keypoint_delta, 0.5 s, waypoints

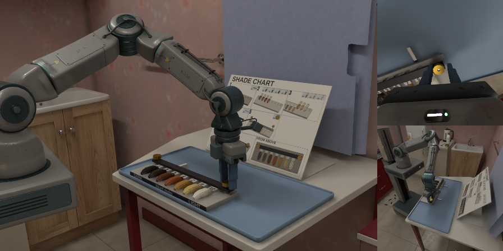R 84 452 1014, 0 100 1, 41 1 -91, 36. Base. Camera 510, -1 27 96, 100 5 0

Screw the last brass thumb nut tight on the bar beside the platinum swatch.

R499500500465501448531501554 B500500500
